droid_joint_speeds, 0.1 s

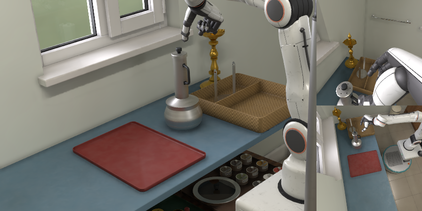R joints 7 8 87 -60 71 87, 697 -196 407, 47 -1 -88, -2 -100 0, 39, tips 22 24 176, 23 107 178, 9 62 103, -14 58 89, -31 56 81. Torso joints 468. Camera -629 1104 951, 70 -58 -41, -66 -75 -8

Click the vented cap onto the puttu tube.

[0.01, -0.21, 0.22, 0.00, -0.02, 0.01, 0.71, 0.000, 0.000, 0.000, 0.000, 0.000, 0.000, 0.000, 0.000, 0.000, 0.000, 0.000, 0.000, 0.009, -0.002, 0.015, 0.000]
